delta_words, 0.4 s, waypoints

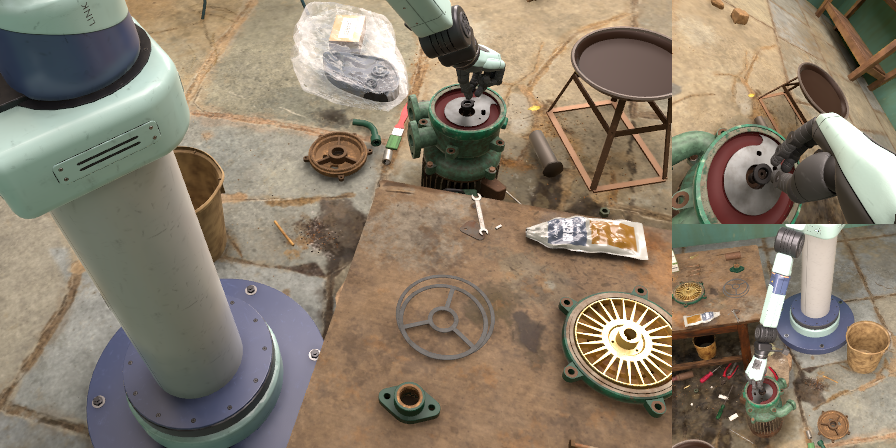R 224 838 1029, 2 100 2, 75 -3 66, 2, tips 15 39 124, 24 56 126, 7 56 125, -10 40 66, -22 39 60. Camera 1187, -5 77 64, 100 6 0

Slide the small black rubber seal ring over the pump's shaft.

R left 1 down 1 cw 1 open 1t499499500i500500500m500501500r500500500l500500500
